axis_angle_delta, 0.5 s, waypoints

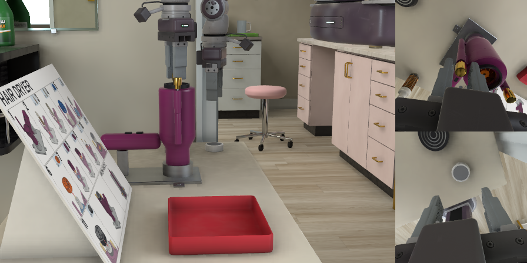R 356 -268 152, 0 0 -100, -26 -97 0, 62. L 462 -67 228, 0 0 -100, -38 92 0, 26. Base. Camera 499 1253 361, -6 -98 -20, -100 7 0

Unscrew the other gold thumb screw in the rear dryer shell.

right rotation: 0.38 0.93 0.01 0.1
left position: 0.0 0.1 0.0; rotation: 0.78 0.41 -0.47 0.1; gripper: 0.0
base: 0.0 0.0 0.0
